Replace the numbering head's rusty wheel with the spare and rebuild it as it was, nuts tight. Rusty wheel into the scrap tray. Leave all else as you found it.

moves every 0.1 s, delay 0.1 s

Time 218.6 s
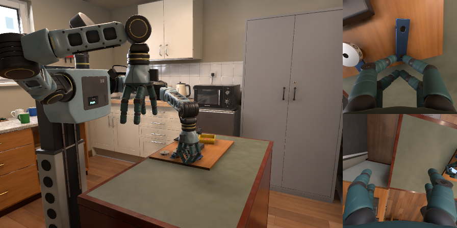C509 R477523403500600500528500596112t519434631i519566631m481566631r481434631e402484394 L517587478500600500569500427010t518512630i519486630m481494628r481506629e482517545

hold
hold
Lt500497499i500506498m500503499r500497499
Lt501500500i500499500m500499500r500499500
Lt500502500i500498500m500498500r500502500
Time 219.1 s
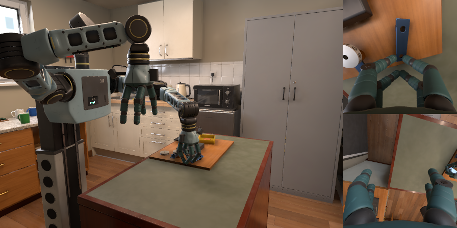C509 R477523403500600500528500596112t519434631i519566631m481566631r481434631e402484394 L517587478500600500568500426010t518512630i519486630m481494629r481506629e482517545

Lt500505500i500496500m500496500r500504500
Lt500512501i500490500m500487501r500515501
Lt500516501i500488500m500485502r500516502
L499499502t500511501i500492500m500486502r500514502
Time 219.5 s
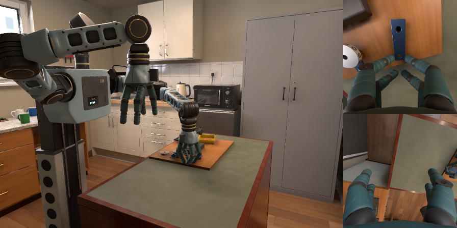C509 R477523403500600500528500596112t519434631i519566631m481566631r481434631e402484394 L517587478500600500568500426029t519523630i519478631m481484630r481517630e482517545

Lt500504501m500491501r500509501
hold
Lt500498500
Lt500499500m500498500
Lr500501500
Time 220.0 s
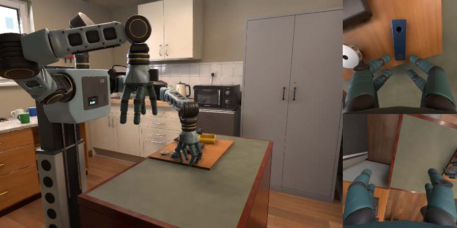C509 R477523403500600500528500596112t519434631i519566631m481566631r481434631e402484394 L517587478500600500568500426036t519526631i519474631m481474631r481525631e482517545

L499496501
L499490501
L501483504
L505478507
L514479514
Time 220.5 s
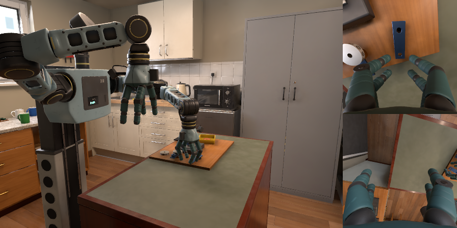C509 R477523403500600500528500596112t519434631i519566631m481566631r481434631e402484394 L518583479500600500568500426036t519526631i519474631m481474631r481526631e483515547

L524486522
L532493530
L536498534
L533500532
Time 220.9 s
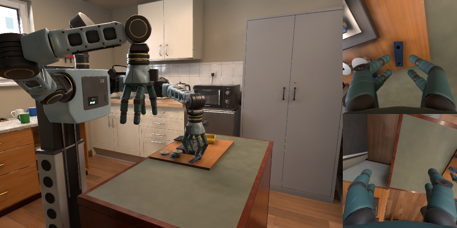C509 R477523403500600500528500596112t519434631i519566631m481566631r481434631e402484394 L526579485500600500567500426036t519526631i519474631m481474631r481526631e484513549

L527500525500500500500
L517500517
L509499510
hold
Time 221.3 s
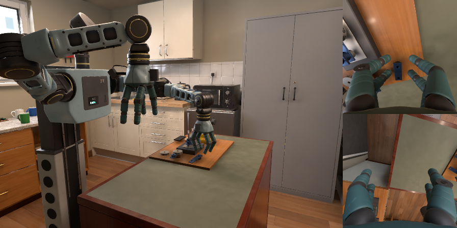C509 R477523403500600500528500596112t519434631i519566631m481566631r481434631e402484394 L535580493500600500568500426036t519526631i519474631m481474631r481526631e485514550

hold
hold
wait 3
L496507503500497500500t500497499i500505499m500504499r500495499
L494513505500495500500t500487497i500519495m500518495r500481495
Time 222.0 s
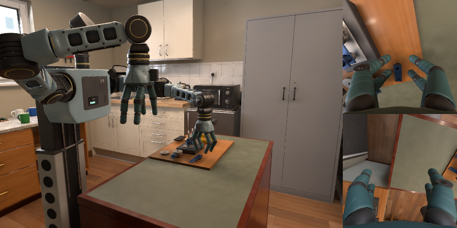C509 R477523403500600500528500596112t519434631i519566631m481566631r481434631e402484394 L535580494500600500568500426036t519526631i519474631m481474631r481526631e485514551

L494518506t500495499i500508499m500508499r500492499
L496517505t500486496i500521493m500521493r500479493
L498512503t500506502i500491503m500492503r500509503
Lm500490503r500511503
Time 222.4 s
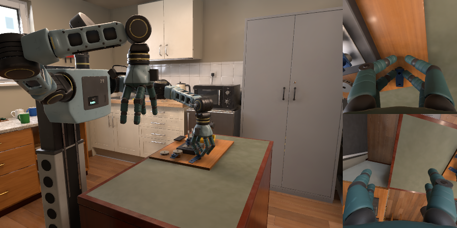C509 R477523403500600500528500596112t519434631i519566631m481566631r481434631e402484394 L534585495500600500571500429008t519514628i519490627m481488627r481511627e485516552

Lm500485504r500516504
Lm500487503r500514503
Li500497500m500495501r500505501
Lm500499500r500501500
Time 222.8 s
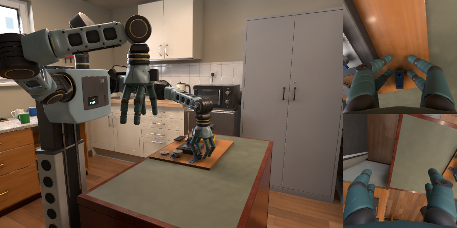C509 R477523403500600500528500596112t519434631i519566631m481566631r481434631e402484394 L534586495500600500571500429031t519524631i519477631m481474631r481526632e485517552

Lm500502500r500498500
hold
hold
L498499502
hold
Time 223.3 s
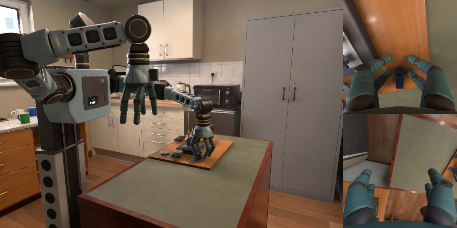C509 R477523403500600500528500596112t519434631i519566631m481566631r481434631e402484394 L534586495500600500571500429032t519524631i519476631m481476631r481525632e485517552

Lr500499499
hold
L499499501
hold
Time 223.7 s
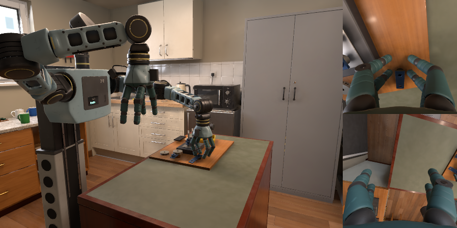C509 R477523403500600500528500596112t519434631i519566631m481566631r481434631e402484394 L534586495500600500571500429032t519524631i519476631m481476631r481524631e485516552

Lt500488500i500512500m500513500r500488500
Lr500489500
Lt500489499i500512500m500512499r500489500
Lt500499499i500502499m500504498r500497499
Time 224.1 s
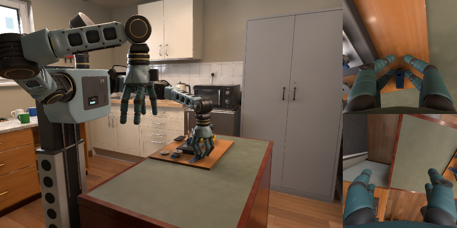C509 R477523403500600500528500596112t519434631i519566631m481566631r481434631e402484394 L534586495500600500571500429013t519514631i519485631m481483632r481517632e485516552

Lt500498498i500504497m500509495r500492496
Lt500496497i500508495m500514493r500487494
Lt500494497i500509496m500515494r500486494
Li500507497
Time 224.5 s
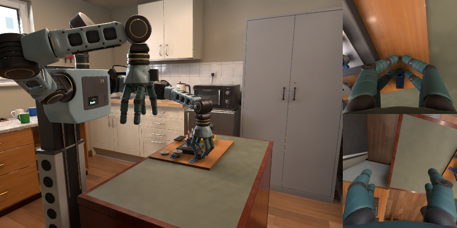C509 R477523403500600500528500596112t519434631i519566631m481566631r481434631e402484394 L534586495500600500571500429003t519510629i519491628m481484631r481517631e485516552

hold
Li500502499
Lt500499500
hold
Lt500505502i500493502m500505498r500495498
Lt500502501i500497501m500509497r500491497
Lt500499499i500502499m500514494r500486494
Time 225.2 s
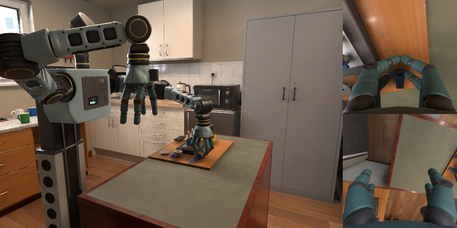C509 R477523403500600500528500596112t519434631i519566631m481566631r481434631e402484394 L534586495500600500571500429004t519511629i519491628m481484631r481518631e485516552

hold
Lr500486495
hold
Lt500499500
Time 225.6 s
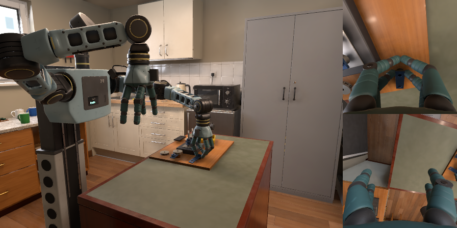C509 R477523403500600500528500596112t519434631i519566631m481566631r481434631e402484394 L534586495500600500571500429000t519509628i519494627m481484631r481517631e485516552

hold
hold
Lm500514495
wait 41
L499494502
L499489502
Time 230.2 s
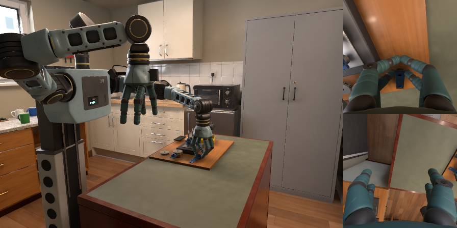C509 R477523403500600500528500596112t519434631i519566631m481566631r481434631e402484394 L534586495500600500571500429000t519508628i519494627m481484631r481517631e485516552

L499484502
L499482501
L499480501
L498480501
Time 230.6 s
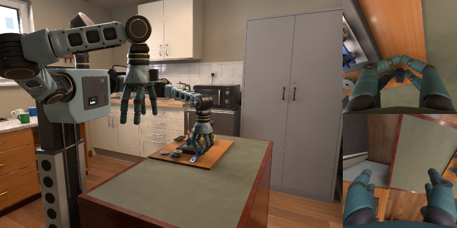C509 R477523403500600500528500596112t519434631i519566631m481566631r481434631e402484394 L534581495500600500571500429000t519508628i519494627m481484631r481517631e485514553

L499480502
L499480502
L499481502
L498481501
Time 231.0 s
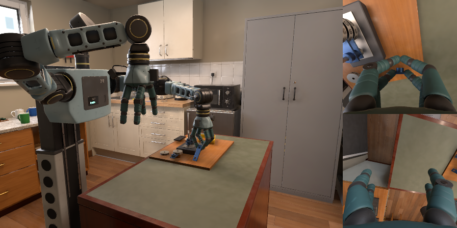C509 R477523403500600500528500596112t519434631i519566631m481566631r481434631e402484394 L534574495500600500571500429000t519508628i519494627m481484631r481517631e486511555

L499481501
L498483502
L499489502
L499494502
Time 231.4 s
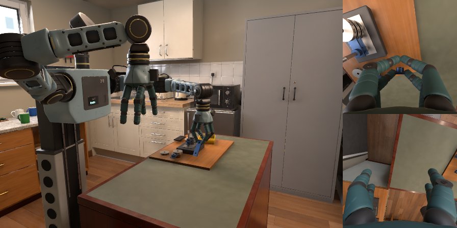C509 R477523403500600500528500596112t519434631i519566631m481566631r481434631e402484394 L534569495500600500571500429000t519508628i519494627m481484631r481517631e486508555

hold
hold
hold
hold
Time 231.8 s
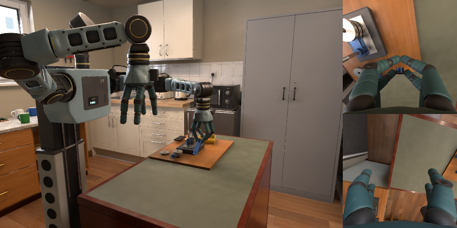C509 R477523403500600500528500596112t519434631i519566631m481566631r481434631e402484394 L534568495500600500571500429000t519508628i519494627m481484631r481517631e486508555

hold
hold
hold
hold
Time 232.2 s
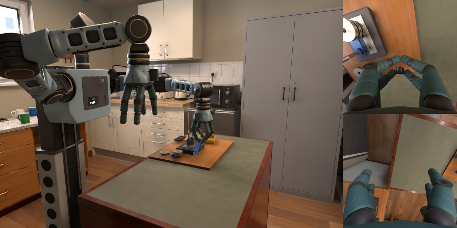C509 R477523403500600500528500596112t519434631i519566631m481566631r481434631e402484394 L534568495500600500571500429000t519508628i519494627m481484631r481517631e486508555

hold
hold
hold
hold
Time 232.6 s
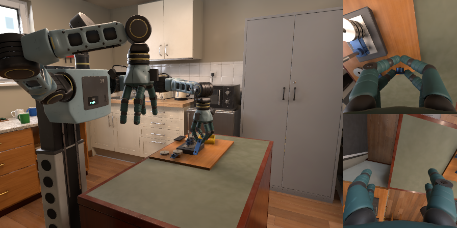C509 R477523403500600500528500596112t519434631i519566631m481566631r481434631e402484394 L534568495500600500571500429000t519508628i519494627m481484631r481517631e486508555

hold
hold
hold
hold
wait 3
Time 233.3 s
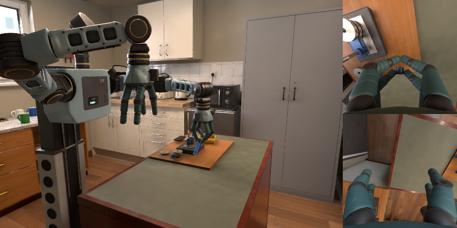C509 R477523403500600500528500596112t519434631i519566631m481566631r481434631e402484394 L534568495500600500571500429000t519508628i519494627m481484631r481517631e486508555

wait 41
L499494501
L499487502
L500473507499499500500
L501462514499498500500
